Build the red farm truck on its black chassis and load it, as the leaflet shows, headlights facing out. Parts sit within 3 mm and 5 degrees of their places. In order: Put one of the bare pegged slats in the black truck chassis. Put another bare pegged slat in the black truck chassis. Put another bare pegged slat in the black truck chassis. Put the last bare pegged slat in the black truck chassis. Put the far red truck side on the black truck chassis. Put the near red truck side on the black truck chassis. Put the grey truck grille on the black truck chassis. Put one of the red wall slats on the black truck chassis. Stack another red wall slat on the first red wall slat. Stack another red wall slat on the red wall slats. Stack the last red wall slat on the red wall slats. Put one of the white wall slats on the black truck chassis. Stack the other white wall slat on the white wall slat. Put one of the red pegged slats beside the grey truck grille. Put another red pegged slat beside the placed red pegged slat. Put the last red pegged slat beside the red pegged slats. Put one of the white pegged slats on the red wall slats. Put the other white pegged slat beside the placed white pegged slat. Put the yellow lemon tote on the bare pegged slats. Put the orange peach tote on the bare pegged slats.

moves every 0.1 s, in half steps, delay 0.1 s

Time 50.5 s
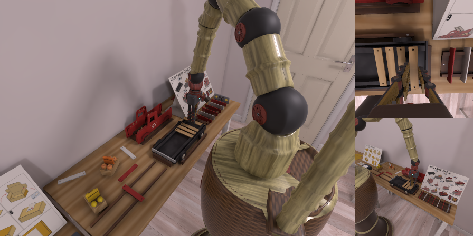C537 R529675483500600500556500583021e542510441

hold
R499496496
hold
hold
hold
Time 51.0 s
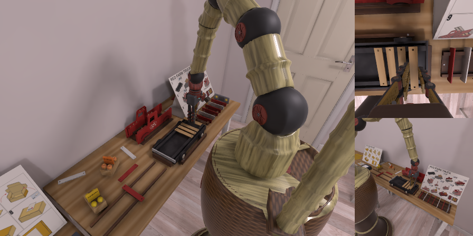C537 R528675483500600500556500583021e542510441

hold
R501510496
R502522494
R502526494
R503518499
R503508497
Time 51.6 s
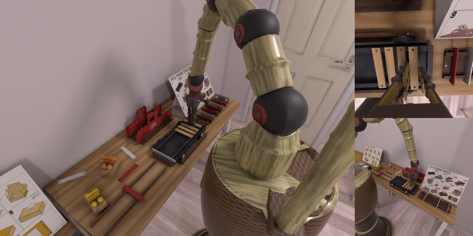C537 R528679482500600499556500583021e541514443

R501500496
hold
hold
hold
R501498498500500500510
